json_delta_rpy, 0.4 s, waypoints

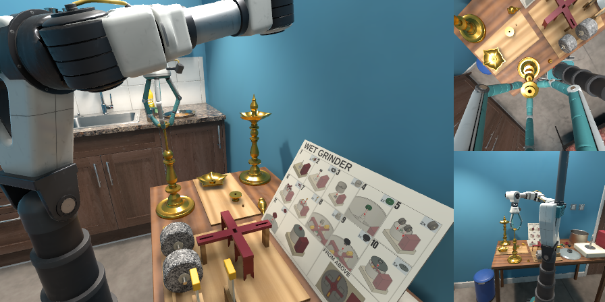R 366 -85 325, -1 0 -100, -86 51 1, 35, tips 0 -23 199, 22 12 199, -20 12 199. Base. Camera -297 -559 509, 87 34 -35, 34 -94 -5

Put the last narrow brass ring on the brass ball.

{"arm": {"position": {"x": 0.0, "y": 0.5, "z": -44.3}, "grip": 0.12, "thumb": {"thumb_x": 0.0, "thumb_y": 15.3, "thumb_z": -4.1}, "index": {"index_x": -21.4, "index_y": -14.3, "index_z": -8.0}, "middle": {"middle_x": 19.0, "middle_y": -13.0, "middle_z": -7.0}}, "base": {"forward": 0.0, "left": 0.1, "turn_left": 0.0}}
